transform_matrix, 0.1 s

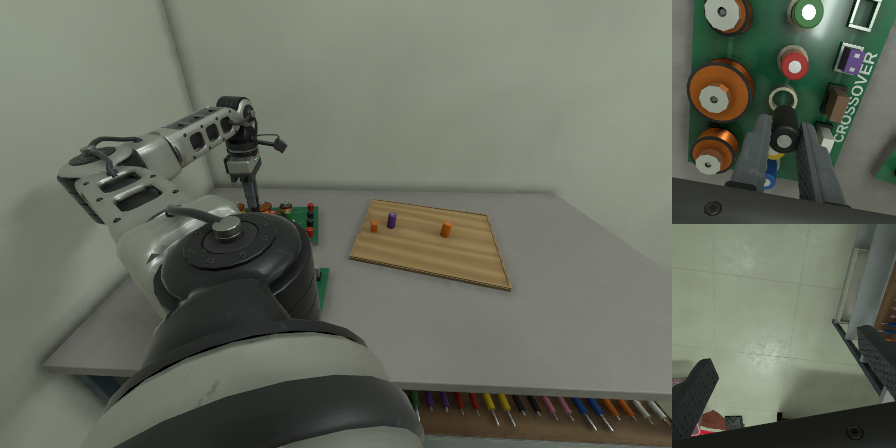R 353 -196 374, 0 0 -100, 0 100 0, 110. L 50 711 93, 0 0 -100, -26 -97 0, 21. Base. Head 72 33. Camera 67 85 408, 26 79 -55, 95 -31 0
right matrix: -1.000 0.000 0.000 0.353 0.000 1.000 0.001 -0.196 0.000 0.001 -1.000 0.374; gripper: 0.110
left matrix: 0.965 -0.262 0.001 0.050 -0.262 -0.965 0.001 0.711 0.001 -0.002 -1.000 0.093; gripper: 0.021
base: 0.000 0.000 0.000
head: 1.256 0.582

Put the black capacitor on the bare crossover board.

left matrix: 0.966 -0.258 -0.003 0.050 -0.258 -0.966 0.003 0.711 -0.004 -0.002 -1.000 0.090; gripper: 0.000
